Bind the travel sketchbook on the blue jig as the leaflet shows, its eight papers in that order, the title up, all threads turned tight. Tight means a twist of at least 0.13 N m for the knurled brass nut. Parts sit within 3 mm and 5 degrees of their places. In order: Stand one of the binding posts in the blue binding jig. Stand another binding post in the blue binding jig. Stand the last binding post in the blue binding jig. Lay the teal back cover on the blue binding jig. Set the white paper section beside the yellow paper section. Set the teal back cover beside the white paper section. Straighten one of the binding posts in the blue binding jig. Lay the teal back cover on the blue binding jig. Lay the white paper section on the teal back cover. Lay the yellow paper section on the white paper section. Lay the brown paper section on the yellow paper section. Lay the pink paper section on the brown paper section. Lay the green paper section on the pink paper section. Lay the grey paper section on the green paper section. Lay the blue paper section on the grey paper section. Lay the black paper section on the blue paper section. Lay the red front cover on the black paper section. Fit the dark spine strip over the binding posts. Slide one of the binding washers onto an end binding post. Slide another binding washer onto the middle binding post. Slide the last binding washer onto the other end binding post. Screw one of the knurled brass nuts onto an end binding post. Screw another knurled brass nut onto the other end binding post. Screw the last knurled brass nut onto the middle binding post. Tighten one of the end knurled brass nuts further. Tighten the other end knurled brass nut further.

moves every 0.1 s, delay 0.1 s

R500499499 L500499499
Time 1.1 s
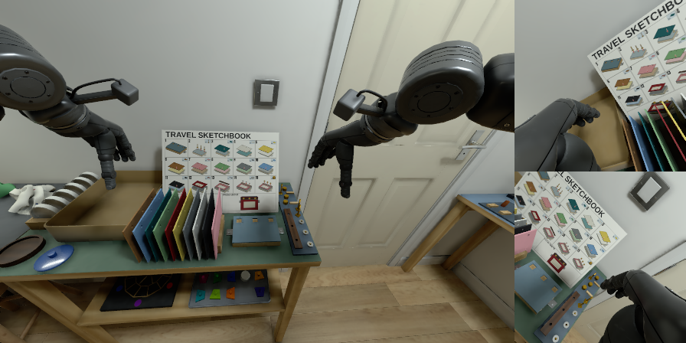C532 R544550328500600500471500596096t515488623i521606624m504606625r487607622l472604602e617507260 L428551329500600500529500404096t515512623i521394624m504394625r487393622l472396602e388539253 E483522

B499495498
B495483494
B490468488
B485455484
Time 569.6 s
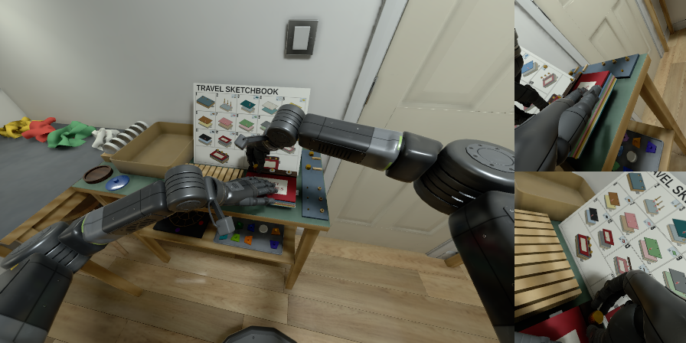C543 R500593355495600500455498589019t515530624i524564625m506563626r490540566l479539559e583546294 L495604318509599508423512438030t556396575i527357597m504347602r482355598l460377585e400585282 E504533

Rt500504500i500495500m500499500
Rt500499500i500495500 Lm500521517
Rt500506498i499497499m500495498
Rt502517494i498493497m499489496r500500498l500501498
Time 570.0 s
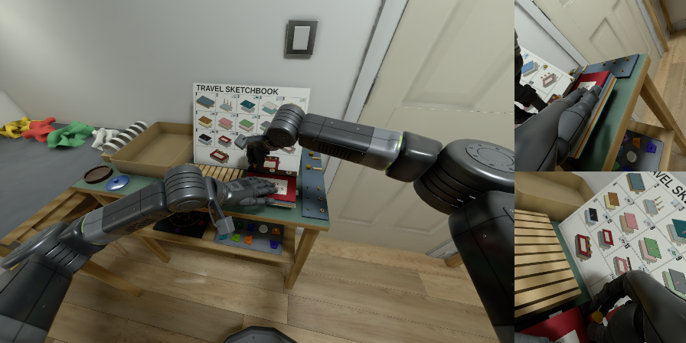C543 R500593355495600500455498589014t515531625i525559626m506561626r490540566l479539559e583546294 L495604318509599508423512438030t556396575i527357597m505347602r482355598l460377585e400585282 E504533

R501500499500504500500t502522492i498491496m499488495r500500497l501500497
R501500499499522500500l501500497e489505504 Lm500521518
R500499499498543500500i498490497m500489495r500500497l501501497 Lm500522519
R500499500497557500500r500500497l501500497
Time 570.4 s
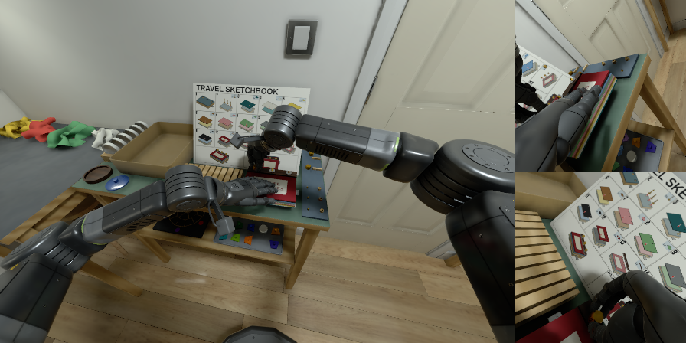C544 R500593355495600500470499595010t514534624i524559625m506559626r490540563l479539557e582547294 L495604318509599508423512438030t556396575i527357597m504347601r482355598l460377585e400585282 E504533

R500499501497558500500t504522492i497489496m500487494l500500498
R501499500498540500500t508525490m499484492r500500497l500500498 Lm499521519
Rt512528488i497490495m498482491l500500498
Rt514528488m498482491r500501497l500501498 Lm499522519
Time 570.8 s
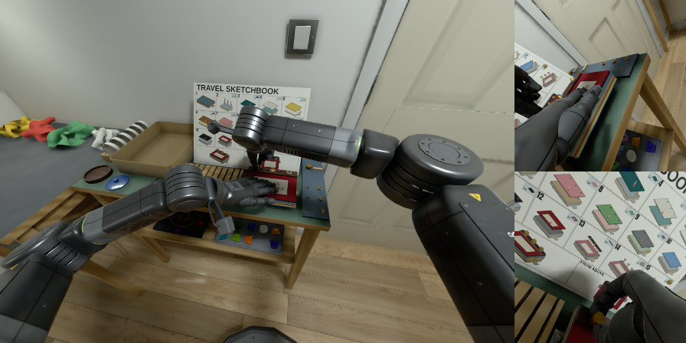C544 R500593355495600500531502595009t507535623i524556625m507561626r490540560l479540554e568546297 L495604318509599508422512438030t556396575i527357597m505346601r482355598l460377585e400585282 E504533

R503499499500501500500t515528489
Rt515527489i497489495m501484492l500501499
Ri497488495r500501499l500501499
hold
Rt508514496i499494498m500491497
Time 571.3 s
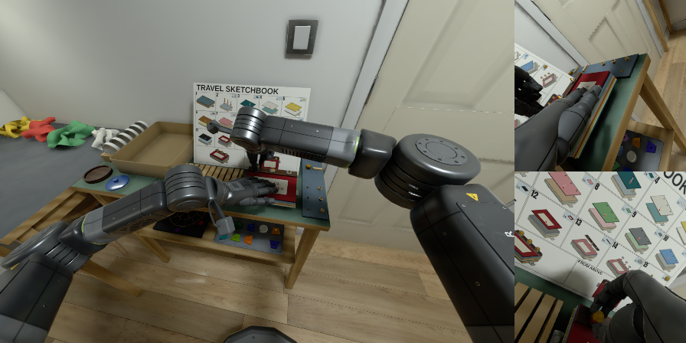C544 R500593355495600500533501595008t509535623i524557625m505560626r490541557l478541551e567546297 L495604318509599508422512438030t556396575i527357597m504347602r482355598l460377585e400585282 E504533

Rt499500500i501500500m500499500r500499500l500499501
Rt499499500i500501500m500501500
Rt500499500i499502500m500502500
Rt501499500i499502500m500502500
Rt501498500i499502500m500503500
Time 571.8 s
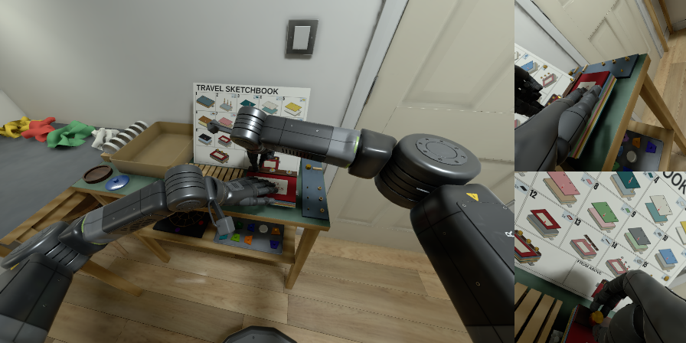C544 R500593355495600500533501594013t507533623i524560625m505561626r490540557l478540552e567546297 L495604318509599508422512438030t556396575i527357597m504347602r482355598l460377585e400585282 E504533

Rt504494500i500506500m500505500r500500502l501500502 Lm500522518
Rt505495501i500507500m501504500r500501505l501499504
Rt505497500i500504500r500500505l500499503
R500499500t503499500m501500499
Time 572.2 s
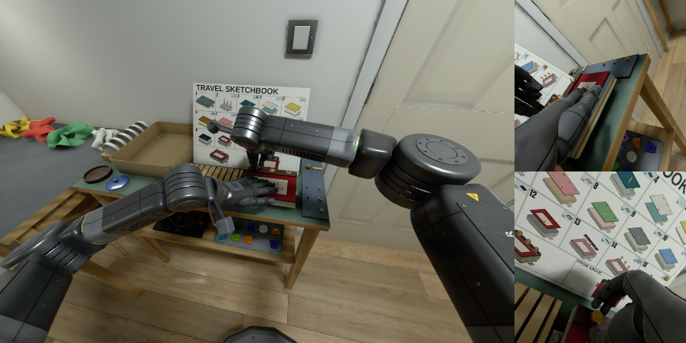C544 R500593355495600500533501594023t512528624i524566625m505566626r491540561l479539555e567546297 L495604318509599509423512438030t556396575i527357597m504347602r482355598l460377585e400585282 E504533

R499499500t502500500i500499500r500500502l500500502
Rr500500502
R500499499
Rr499500502l500500502
